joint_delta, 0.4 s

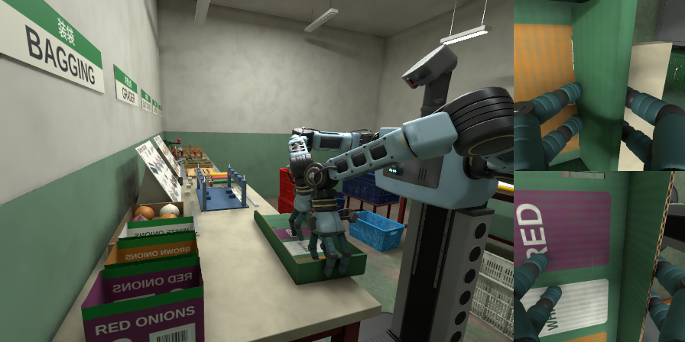R joints 94 25 -103 93 106 -83 -112, 420 -63 829, -24 1 -97, -97 4 24, 88, tips 19 -55 130, 19 49 131, -19 49 131, -19 -48 131. L joints 111 15 -126 89 103 -78 -27, 485 129 828, 1 33 -95, 4 94 33, 24, tips 18 17 130, 19 -23 130, -19 -24 130, -19 16 130. Torso joints 605. Base. Camera 818 548 1158, -31 -93 -19, -95 31 3

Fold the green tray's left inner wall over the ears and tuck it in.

R487496499482512496484485t500506502i500498500m500499500r500498500 L500498497496498494499483t500491497i500516495m500517495r500486494 B500500500
